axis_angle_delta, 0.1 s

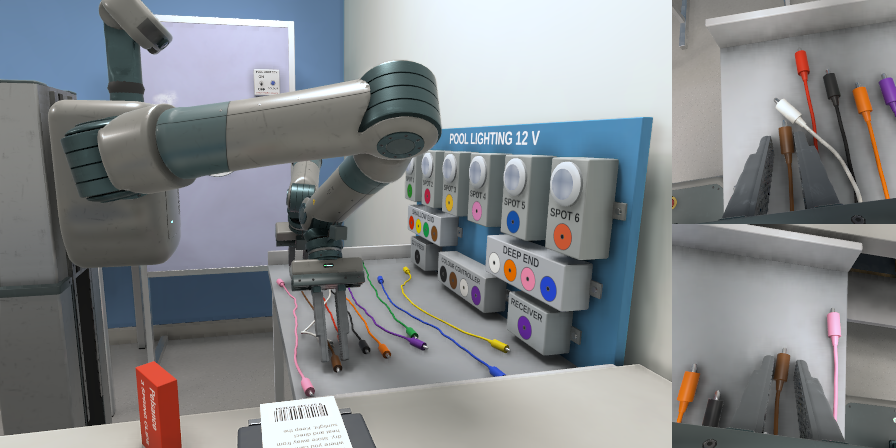R 411 -261 25, -1 -50 -87, -100 1 0, 23. L 417 269 24, 1 50 -86, 100 -2 0, 24. Base. Camera 259 -982 388, 21 96 -18, 98 -21 0

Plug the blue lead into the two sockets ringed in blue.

right position: 0.7 -0.2 2.2; gripper: 2.6
left position: 0.6 -0.2 2.1; gripper: 2.7
base: 0.0 0.0 0.0
